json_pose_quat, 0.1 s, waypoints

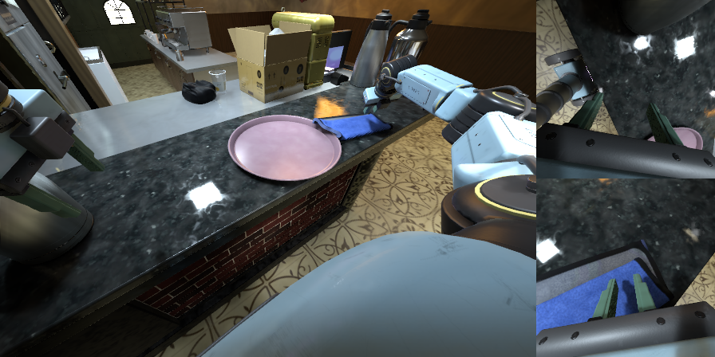R 437 -799 1068, 36 -45 -82, -56 -81 20, 26. L 402 78 1194, 17 -6 -98, 85 -50 18, 71. Camera 87 -47 1398, 58 -40 -71, -57 -82 0
{"right": {"position": [0.437, -0.799, 1.068], "rotation": [0.179, 0.918, -0.255, 0.245], "gripper": 0.026}, "left": {"position": [0.402, 0.078, 1.194], "rotation": [0.069, 0.864, 0.495, 0.060], "gripper": 0.071}}

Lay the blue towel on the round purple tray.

{"right": {"position": [0.469, -0.762, 1.069], "rotation": [0.158, 0.922, -0.251, 0.249], "gripper": 0.039}}
